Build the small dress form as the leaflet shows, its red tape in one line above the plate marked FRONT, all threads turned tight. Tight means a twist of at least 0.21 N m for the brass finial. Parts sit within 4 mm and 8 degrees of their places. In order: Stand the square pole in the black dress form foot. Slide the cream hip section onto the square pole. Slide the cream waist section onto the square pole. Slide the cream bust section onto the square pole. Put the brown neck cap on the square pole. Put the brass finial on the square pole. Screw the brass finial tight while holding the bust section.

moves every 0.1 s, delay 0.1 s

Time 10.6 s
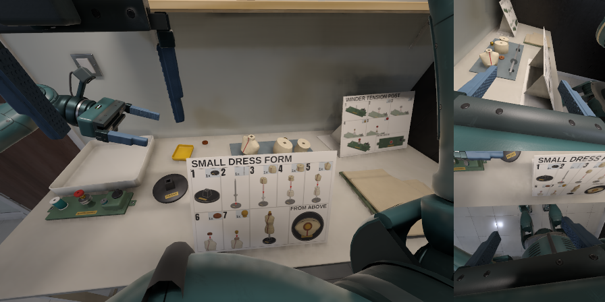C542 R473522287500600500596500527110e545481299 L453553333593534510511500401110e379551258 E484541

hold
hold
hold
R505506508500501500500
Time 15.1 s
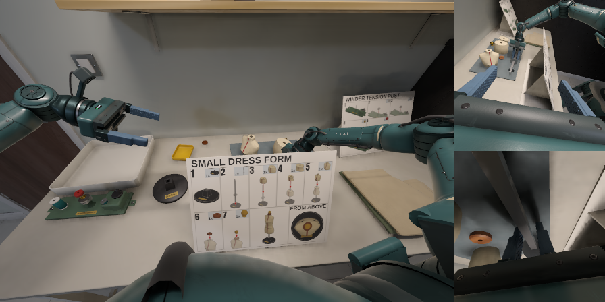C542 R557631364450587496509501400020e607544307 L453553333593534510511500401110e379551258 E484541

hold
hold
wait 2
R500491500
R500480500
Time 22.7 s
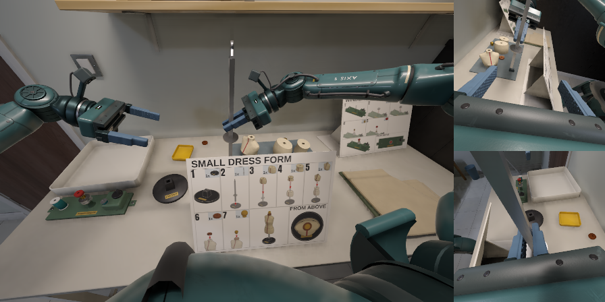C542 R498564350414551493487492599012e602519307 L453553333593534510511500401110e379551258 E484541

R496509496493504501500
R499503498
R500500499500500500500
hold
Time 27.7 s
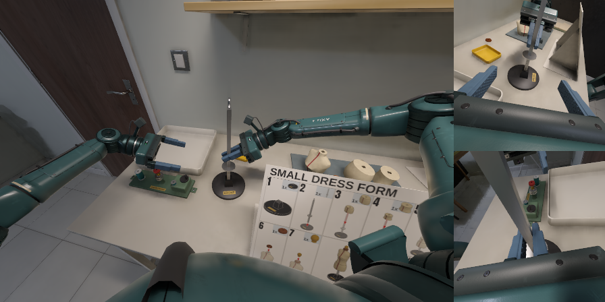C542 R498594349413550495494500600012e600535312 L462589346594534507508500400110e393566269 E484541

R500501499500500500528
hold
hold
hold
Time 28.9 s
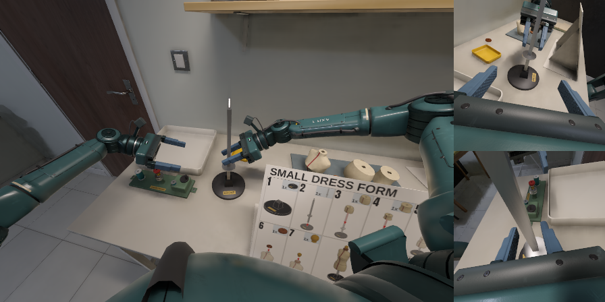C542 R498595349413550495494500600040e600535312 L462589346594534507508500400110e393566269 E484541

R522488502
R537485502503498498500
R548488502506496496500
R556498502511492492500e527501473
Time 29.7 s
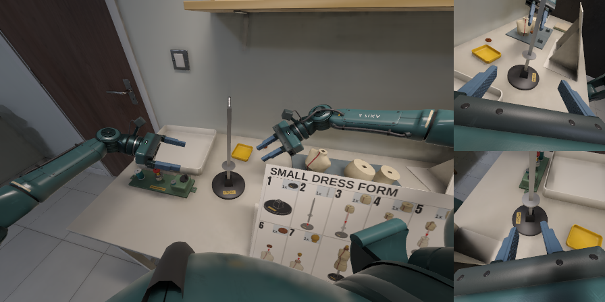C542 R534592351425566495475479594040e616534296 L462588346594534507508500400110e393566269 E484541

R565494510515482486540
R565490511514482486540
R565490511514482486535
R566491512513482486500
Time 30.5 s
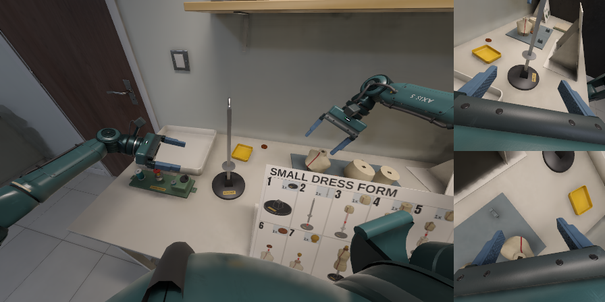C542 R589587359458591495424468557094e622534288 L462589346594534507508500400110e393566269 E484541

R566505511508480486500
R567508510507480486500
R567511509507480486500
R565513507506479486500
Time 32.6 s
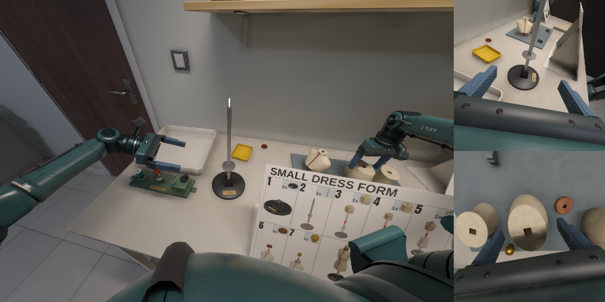C542 R643618356500600500400500501094e622540288 L462589346594534507508500400110e393566269 E484541

R499513500500500500460
R500507500500500500460
R500503500500500500460
R500501500500500500460
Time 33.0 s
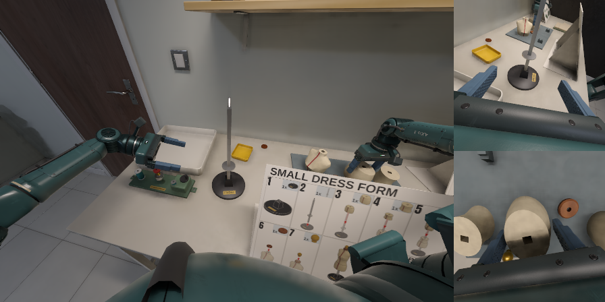C542 R643623356500600500400500501076e621541290 L462589346594534507508500400110e393566269 E484541

R499500500500500500490
R500500500500500500490
R500500500500500500490
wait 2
R499488500 L507491500501500497500
R496475500500501500500 L515481501501500493500
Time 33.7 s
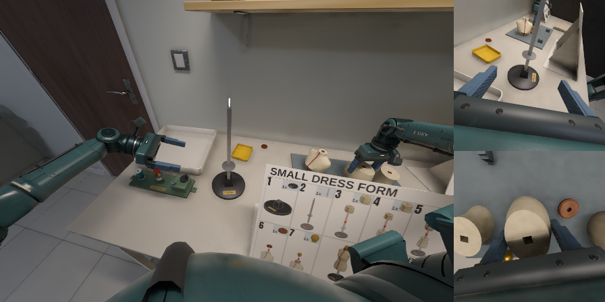C542 R643623356500600500400500501074e621541290 L462589346594534507508500400110e393566269 E484541

R484463499500503500500 L524470501501500489500
R470458498500506500500 L530462502501500486500
R460454498500508500500 L535456502501501484500
R455454498500509500500 L536455502501501483500e519512509
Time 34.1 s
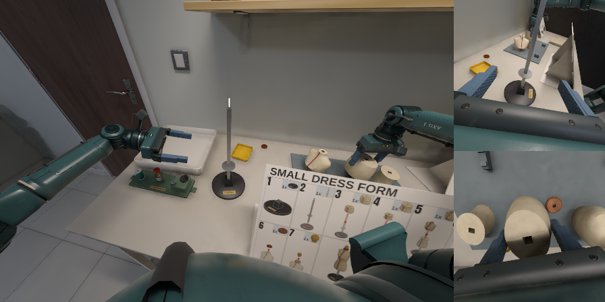C542 R636610356500600500400500506074e624539284 L471577347598521508508500400110e395568271 E484541

R452454498500509501500 L536463502501500486500e521514509
R452454497499510501500 L534475502501499491500e521514508
R451456496499510501500 L534488502501500495500
R449459495500510500500 L536496503
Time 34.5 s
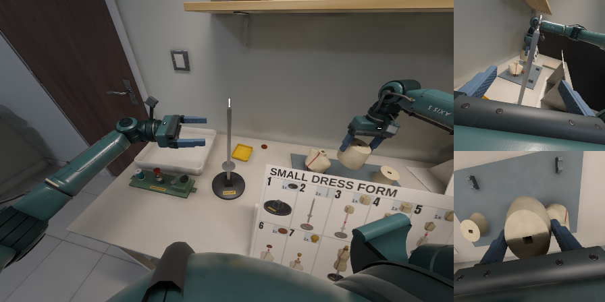C542 R617591355500600500402500519074e626538281 L486562348600502507507500400110e403573275 E484541

R446463493500511500500 L537500503
R444466492499512501500 L536500502
R443469490499513501500 L530501502
R441472489499513501500 L523500502
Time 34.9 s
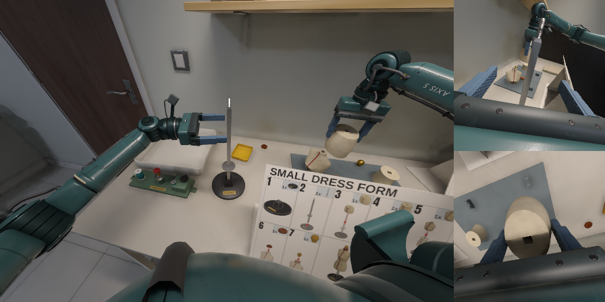C542 R596575352500600500406500535074e624534285 L501561349600500507507500400110e412574279 E484541

R439475487499514501500 L512500501
R438477487499515501500e483481522 L504500500
R439477487500515500500e479476523
R439476487500514500500
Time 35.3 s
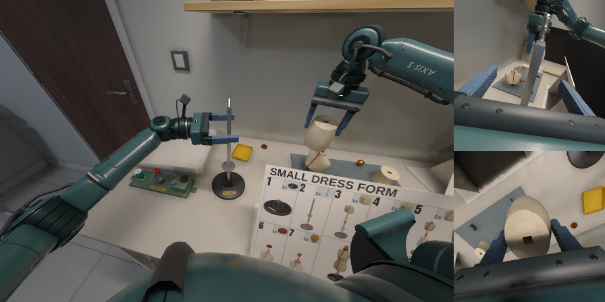C542 R571564347500600500415500553074e618528293 L508561349600500507507500400110e416574281 E484541

R440475487500515501500
R440473489499516501500
R441471491499516501500
R442469492500516501500e459468519
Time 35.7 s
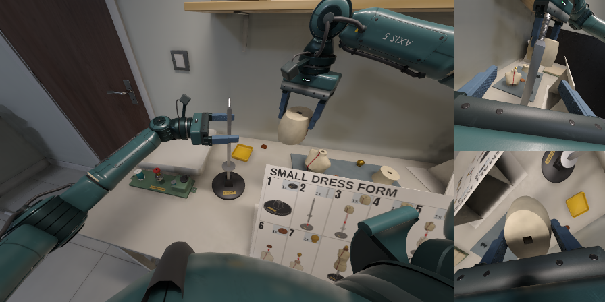C542 R549555343500600500427500568074e606517303 L507561349600500507507500400110e416574281 E484541

R443467492500517501500
R444466492500518500500
R445465493500518500500
R445465494500518501500
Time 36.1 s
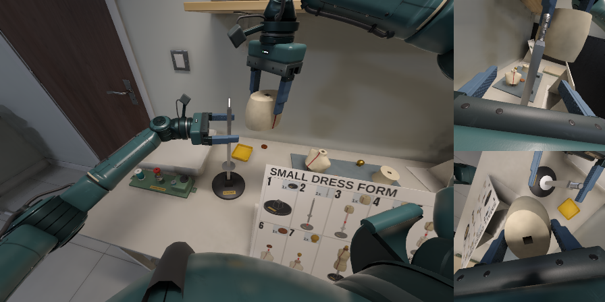C542 R522539339500600499448500585074e588504310 L507561349600500507507500400110e416574281 E484541

R445466494500517501500e447467496
R445467494501517500500e444463486
R448472495501517500500e445469483
R454480496501515501500e451482488
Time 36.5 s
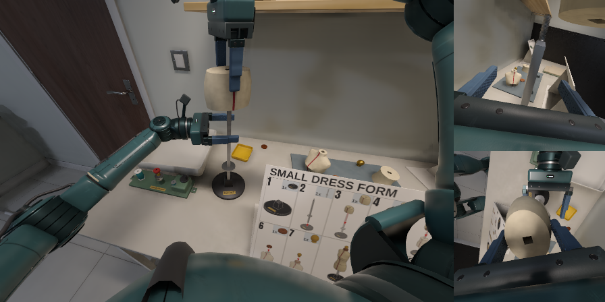C542 R499525336500600499471501596074e565491309 L507561349600500507507500400110e416574281 E484541

R466496500500512501500
R479509502500509500500
R490510502
hold
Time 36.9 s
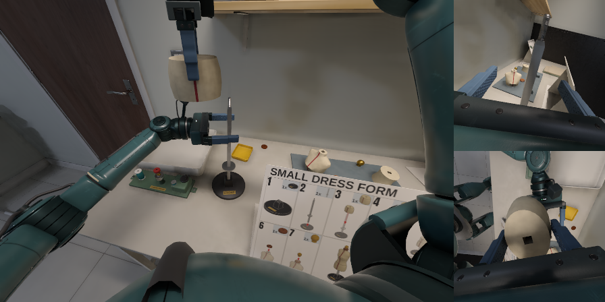C542 R484522336500600500489500599074e550487306 L507561349600500507507500400110e416574281 E484541

hold
hold
R500500500
hold
R506500504 L499501501
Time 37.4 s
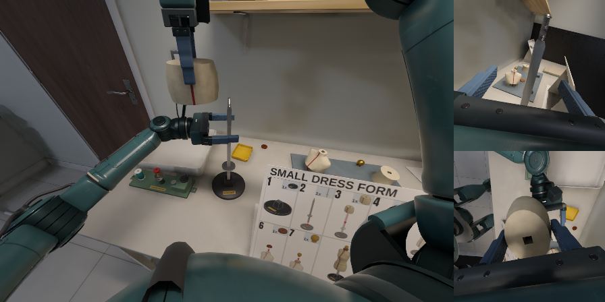C542 R483523336500600500490500600074e549487306 L507561349600500507507500400110e416574281 E484541

R515501510 L497502502500499500500
R525502517 L497502502500499500486
R532502521500501500500
R533502522 L500500501
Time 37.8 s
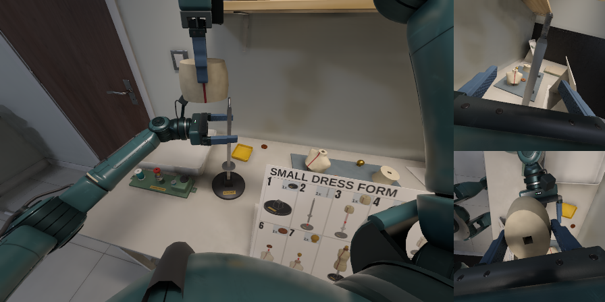C542 R488523340499600500490500600074e553488307 L507562350600500508508500400110e416574281 E484541

R529502520
R522502515
R515502510
R509504506
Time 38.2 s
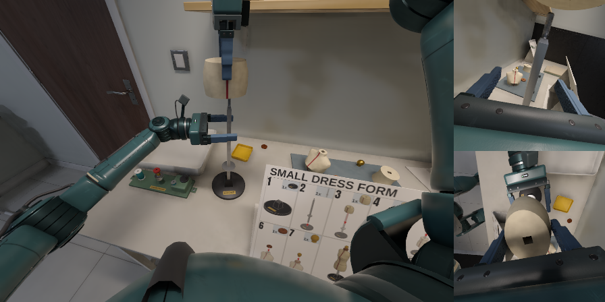C542 R501525348499600500491500600074e561490309 L506562350600500508508500400096e416574281 E484541

R504507503
R500509501
R500510500
R500511499
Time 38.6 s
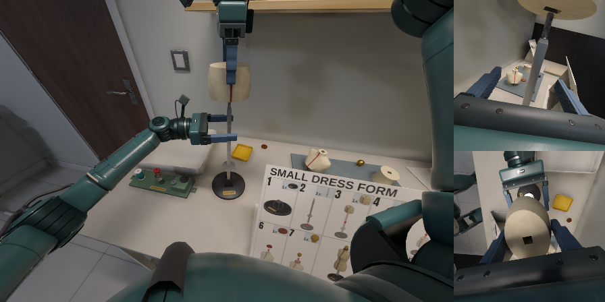C542 R503527350499600500491500600074e563491310 L506562350600500508508500400096e416574281 E484541

R500514500
R500516500
R500517500
R500520499
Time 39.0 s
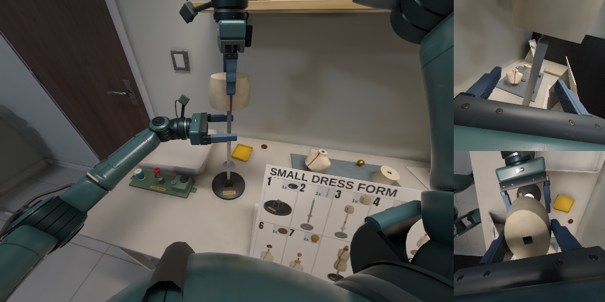C542 R503534350500600500491500600074e565493311 L506562350600500508508500400096e416574281 E484541

R500527499
R500534500
R500539500
R500537500e506510505
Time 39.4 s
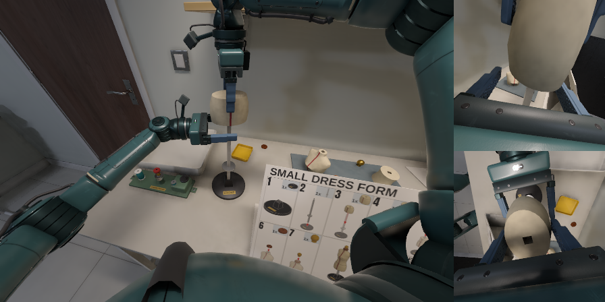C542 R503546349500600500491500600074e567497313 L506562350600500508508500400096e416574281 E484541

R501530500e504507504 L499500499
R500519499 L499500499500500500460
R500509499 L500500500500500500460
L501500500500500500460
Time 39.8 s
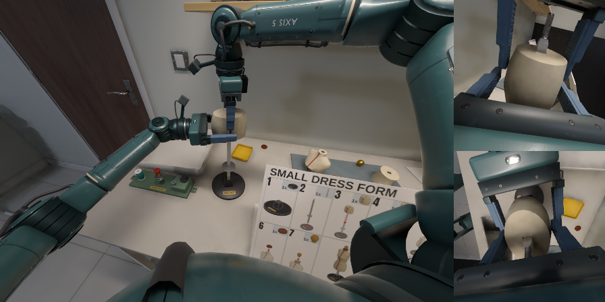C542 R503558349500600500491500600074e569500315 L506562350600500508508500400091e416575281 E484541

L501500500500500500460
L500500500500500500460
L500500500500500500490
L500500501500500500490
L500500501500500500490
hold
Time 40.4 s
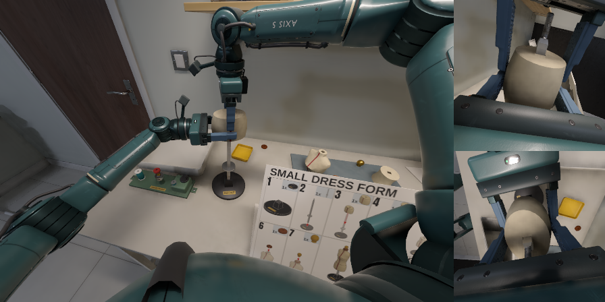C542 R503558350500600500492500600074e569501315 L507562350600500508508500400077e416575281 E484541

L500500500
hold
hold
R500500500500500501520
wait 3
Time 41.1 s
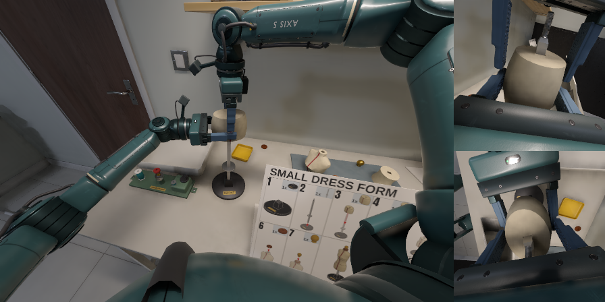C542 R503558349499600500491500600089e570501315 L506562350600500508508500400077e416575281 E484541

hold
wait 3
R500488500 L500510500
R500474500 L500522500
R503462499 L500532500
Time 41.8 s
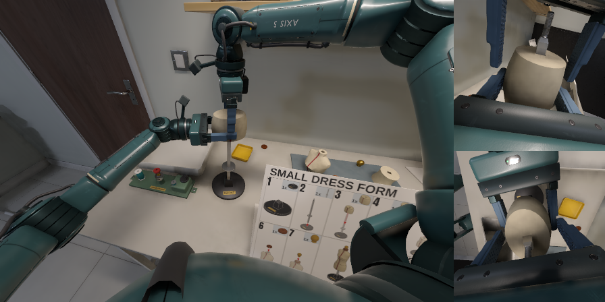C542 R503556350499600500491500600094e570500315 L507564350600500508508500400077e416575281 E484541

R510459498500499499500 L500535500
R523469496500498499500 L500537499e506513495
R536485494500498500500 L500537499
R550503492500497500500 L500538500
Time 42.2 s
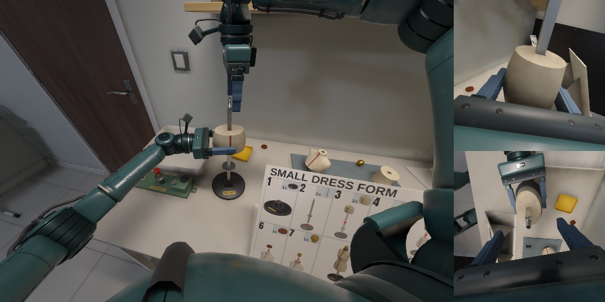C542 R508541349499600500490500600094e572496311 L507578350600499508508500400077e419581278 E484541

R559514490499496500500 L501536500
R562519489499496500500 L501530500
R561520490500496500500e552522478 L501523500
R559522493500496499500e547525477 L499517500
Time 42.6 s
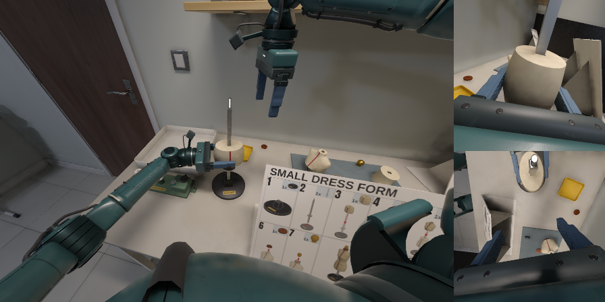C542 R527544345499600500486500599094e593501305 L507591350600499508508500400077e424586276 E484541

R557525496500495499500e541529478 L500513499
R556529501500493499500e536531479 L500507500
R554532505500492500486 L500503500499500500533
R551536510499492500500
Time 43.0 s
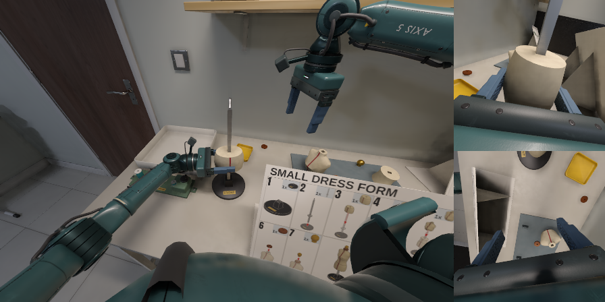C542 R555556343499600501477499597094e611513295 L507598350600500508508500400077e426588276 E484541

R548539514499491499500
R547539518500490499500
R547537521501490499500
R548530526501489500500
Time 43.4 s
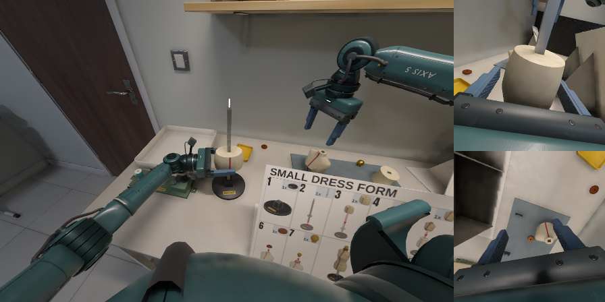C542 R575572348499600499465500594080e620526289 L507598350600500508508500400104e426588276 E484541

R548522531500488499500 L498499500
R548516535500486499500 L491493500
R547513534501485499500 L481486499
R547517525501484500500 L469477498
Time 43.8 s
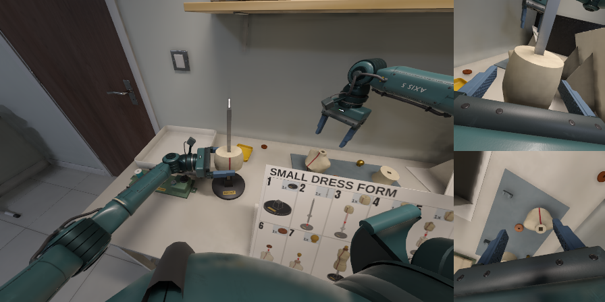C542 R596582360499600499449500586080e620529290 L505597350600500508508500400110e424587276 E484541

R547524514501484500500 L459471497
R547533502501483500500 L454467495e463486492
R546539493501482499500 L454468490
R544540489501482499500 L459477474
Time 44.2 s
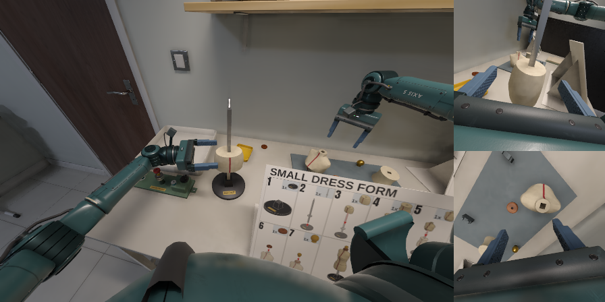C542 R616592367499600499430500572080e619532293 L490586348600500508508500400110e412584272 E484541

R540537489501484500500 L465488458
R531529491501488500500 L470495452
R521519494500492499500 L473496455
R511510498500496499500 L480497464
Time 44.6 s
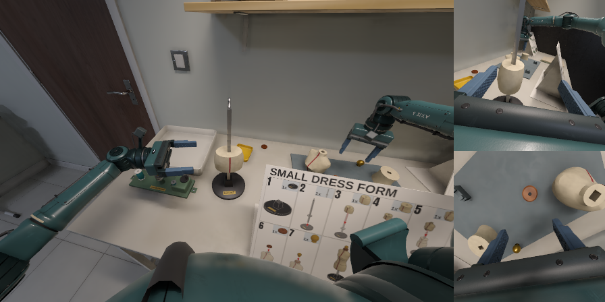C542 R632608362499600500416499555080e621537290 L474579334600500508508500400110e395583258 E484541

L486498475
L493499487
hold
hold
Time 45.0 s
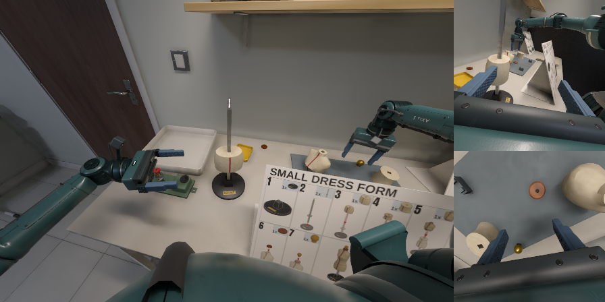C542 R635610362500600500414500551080e621537291 L468578323600500508508500400110e388583247 E484541

hold
hold
hold
B498496500
B494490500
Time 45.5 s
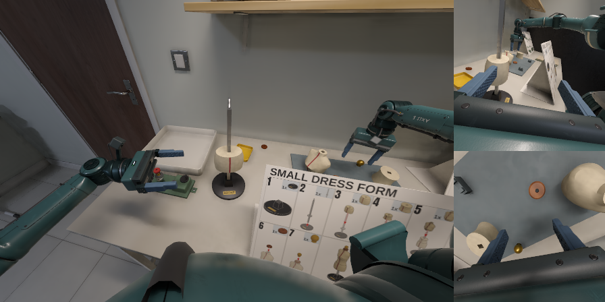C542 R635610362500600500414500552080e621537290 L468578322600500508508500400110e388583248 E484541

B490482500
B486476500
B484471500
B482467500
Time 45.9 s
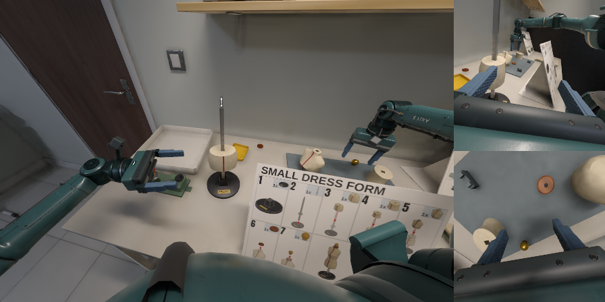C542 R635610361500600500414500552080e621537290 L468578322600500508508500400110e388583248 E484541

B481465500
B480465500
B481467500
B483471500
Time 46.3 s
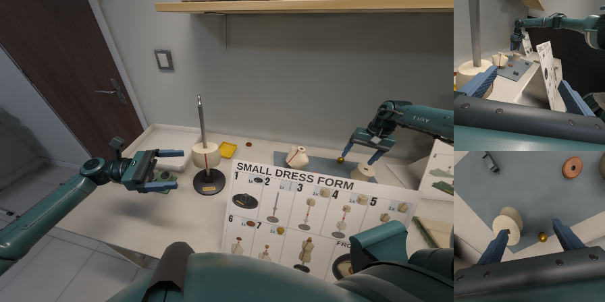C542 R635610362500600500414500552080e620537290 L468578322600500508508500400110e388583248 E484541

B486476501
B490482501
B494488500
hold
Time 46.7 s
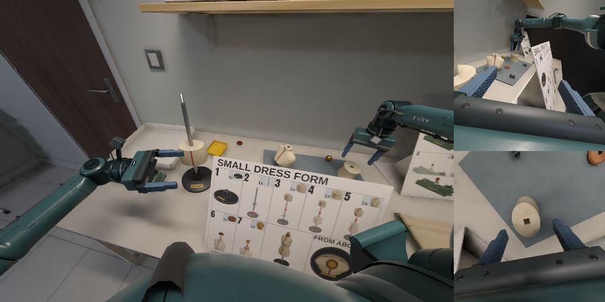C542 R635610362500600500414500552080e621537290 L468578322600500508508500400110e388583247 E484541

hold
hold
hold
hold
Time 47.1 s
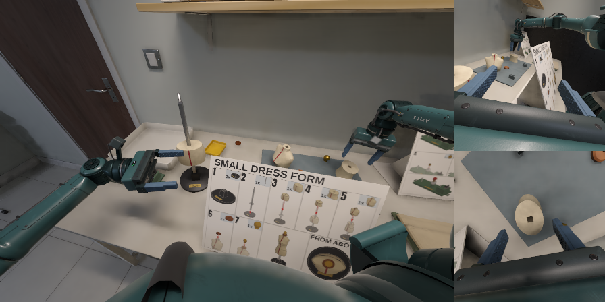C542 R635610362500600500414500552080e621537290 L468578322600500508508500400110e388583248 E484541

hold
hold
R499511500
R499522500
